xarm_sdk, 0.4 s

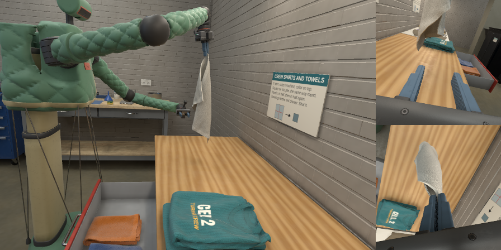R 839 -117 1473, 17 0 -99, 81 58 14, 2. L 791 226 1029, 3 -100 -7, -100 -3 0, 45. Base. Camera 542 -1461 1387, 16 96 -24, 99 -14 7
right.set_servo_cartesian([839.2, -117.5, 1472.6, 172.0, 5.8, 124.7])
right.set_gripper_position(18)
left.set_servo_cartesian([790.6, 226.3, 1028.6, 177.3, -86.2, -85.6])
left.set_gripper_position(351)
base.move(0.0, 0.0, 0.0)

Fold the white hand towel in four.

right.set_servo_cartesian([839.2, -117.4, 1472.9, 172.0, 5.8, 124.5])
right.set_gripper_position(0)
left.set_servo_cartesian([790.5, 226.2, 1028.7, 177.0, -86.2, -85.3])
